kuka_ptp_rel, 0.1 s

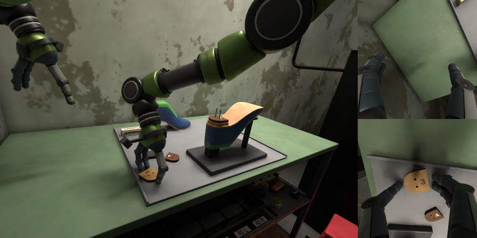R joints -29 27 39 17 -102 24, 454 17 25, 0 0 -100, 100 4 1, 59, tips 0 -39 146, 12 37 147, -12 37 147. L joints 5 38 57 27 -112 40, 690 223 227, 25 -2 -97, -72 -67 -18, 126, tips 0 75 145, 12 -74 147, -12 -74 147. Torso joints 818. Base. Camera 96 241 342, 71 -62 -33, -63 -77 9

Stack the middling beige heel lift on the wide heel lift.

R: GRIP(40.4)
R: SET_thumb({thumb_x 0.0, thumb_y 2.7, thumb_z -1.6})
R: SET_index({index_x 0.0, index_y -2.6, index_z -0.7})
R: SET_middle({middle_x 0.0, middle_y -2.7, middle_z -0.7})
